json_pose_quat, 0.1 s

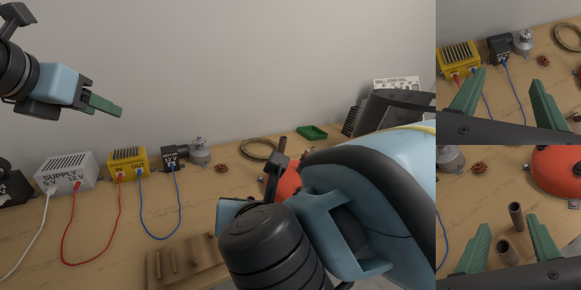R 485 -66 158, 79 -10 -60, -13 -99 0, 44. L 577 226 325, 76 -21 -61, -26 -97 1, 54. Base. Camera 245 -1 436, 86 -1 -50, -1 -100 0
{"right": {"position": [0.485, -0.066, 0.158], "rotation": [0.028, 0.892, -0.057, 0.447], "gripper": 0.044}, "left": {"position": [0.577, 0.226, 0.325], "rotation": [0.062, 0.890, -0.113, 0.436], "gripper": 0.054}, "base": [0.000, 0.000, 0.000]}

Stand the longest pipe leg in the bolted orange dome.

{"right": {"position": [0.464, -0.052, 0.150], "rotation": [0.024, 0.893, -0.049, 0.447]}, "left": {"position": [0.577, 0.226, 0.324]}}
